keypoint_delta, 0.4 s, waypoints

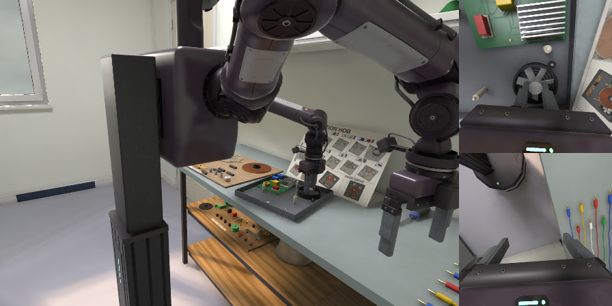R 314 254 390, 0 100 0, 94 0 34, 110. L 340 426 1010, 0 100 0, 83 0 56, 25. Base. Camera 466, 1 27 96, 100 -2 0

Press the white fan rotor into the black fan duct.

R501500500500500501500499501 L501497499478501486520500514 B500500500
